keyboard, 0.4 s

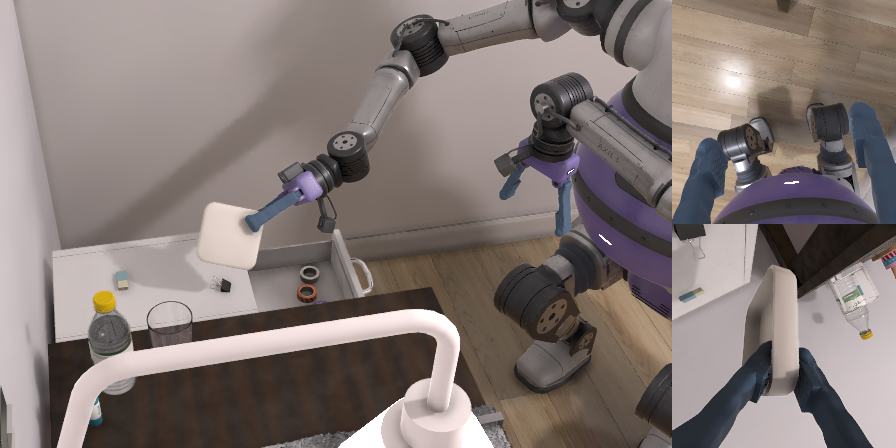R -89 1047 1204, -76 24 -60, 31 -69 -66, 7. L 367 963 1164, 0 100 0, -67 0 75, 100. Camera 1286, 3 65 76, 100 -5 0

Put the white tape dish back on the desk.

R> d8 r7 s6 i10 q8 j10 x6
